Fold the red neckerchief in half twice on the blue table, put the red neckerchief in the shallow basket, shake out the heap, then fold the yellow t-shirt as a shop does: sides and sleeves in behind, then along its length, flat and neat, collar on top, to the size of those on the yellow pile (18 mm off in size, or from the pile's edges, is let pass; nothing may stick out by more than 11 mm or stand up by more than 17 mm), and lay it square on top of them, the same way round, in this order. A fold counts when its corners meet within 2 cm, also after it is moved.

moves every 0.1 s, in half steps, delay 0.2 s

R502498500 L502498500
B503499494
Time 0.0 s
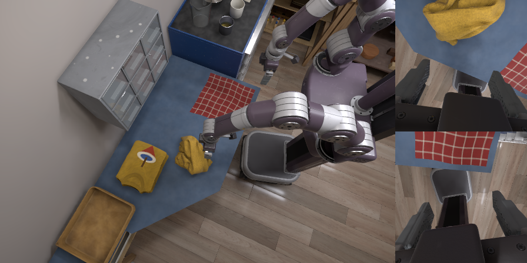C570 R580718401501600500515500599094e620604403 L514741322499600500515500599094e564634317

B511497481
B521495463
B530492448
B535490440
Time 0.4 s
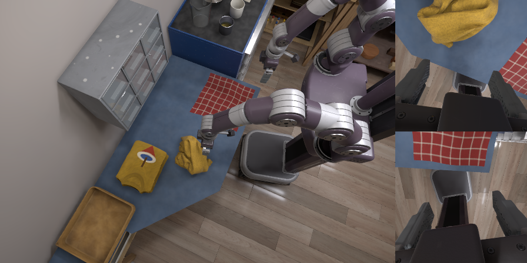C570 R580718406500600500520500598094e618604406 L510740331499600500521500598094e557634324

B535490440
B531491445
B524493456
R511496495 B514496473
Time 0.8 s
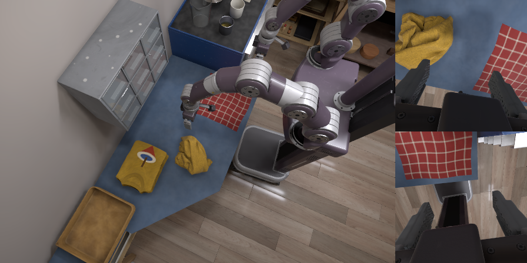C570 R574719427501600499537500593094e614604418 L492741365500600500538500592094e540634348

hold
hold
hold
hold
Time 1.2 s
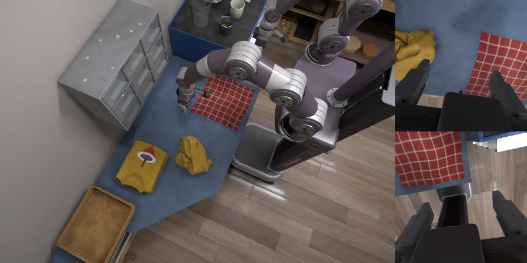C570 R576718431500600499542500591094e615604421 L491740373500600500542500591094e537633355

hold
hold
hold
hold
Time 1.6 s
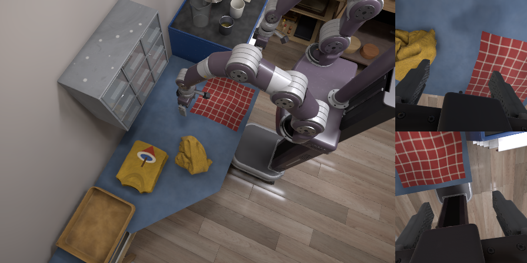C570 R575719431501600499542500591094e614604422 L490741373500600500542500591094e536634355

hold
hold
R482514504500500500490 L501512506500500500496
R460528510500500500477 L501526513500500500490
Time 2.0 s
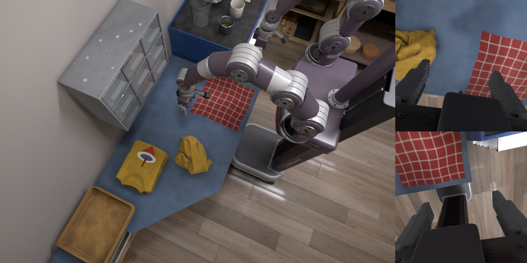C570 R576718431501600500542500591094e614604422 L491741373500600500542500591094e536634355

R447540514 L503536516
R441548515501500502487 L502540519500500500493
R439554515 L505546520
R435558517501502502489 L506550522501500502492
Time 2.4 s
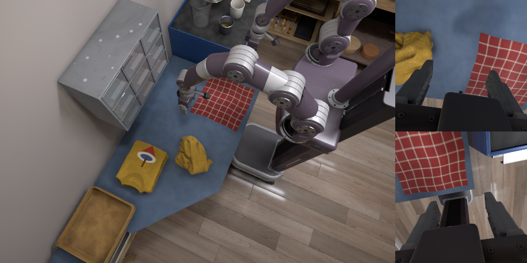C570 R565727434501600500542500591058e601611425 L491748376500600500542500591077e534640358

R434562520 L507552523
R435566522502500504493 L504554527500500500491
R438566523 L504558527
R442568523501500502497 L506560526501500502492
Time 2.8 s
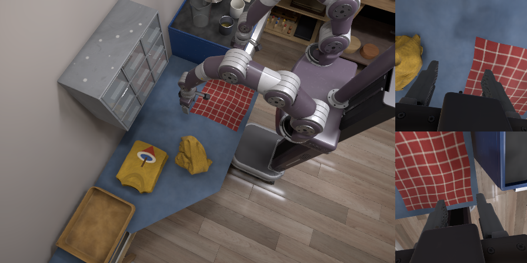C570 R551741438501600500542500591040e586624429 L491760382500600500542500591060e532649362

R449570524 L505558524
R454576524499500503497 L505556524501500502493
R453584527 L506556526
R451590527502500504500 L505554524500500500493
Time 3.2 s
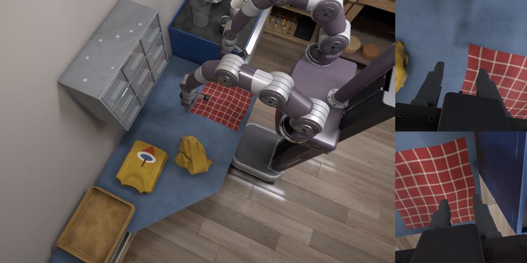C570 R539757443501600499543500590034e575640434 L492773387500600500542500591045e531662366

R453592527 L504550522
R456592525501500502496 L503546521502500499495
R463586524 L504542518
R468578522 L505536515501500502497
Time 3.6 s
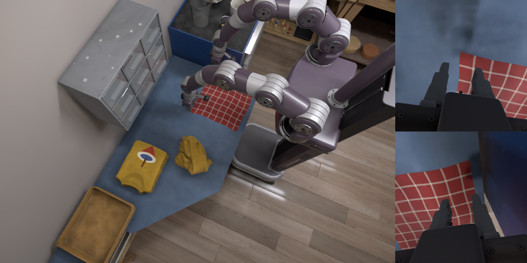C570 R528777448501600499542500591030e567662437 L492785393501600500542500591033e531674370

R475564516 L504528514
R482548513 L502520510
R490526507 L503510505
L503502501
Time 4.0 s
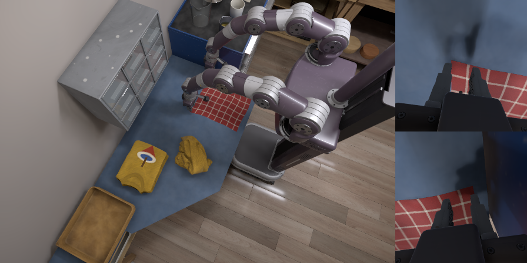C570 R522791452501600499542500591030e566681439 L493792396500600500542500591030e532683371

hold
hold
hold
hold
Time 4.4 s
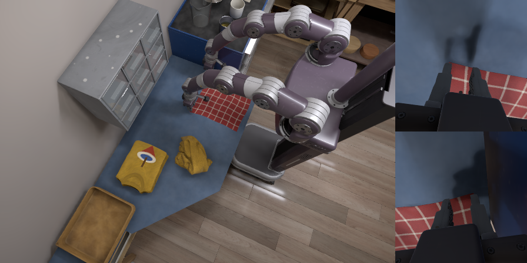C570 R522793452500600500542500591030e566682439 L493792396500600500542500591030e533683371

R502496499
L503496496
R502496499
hold
L502498499
hold
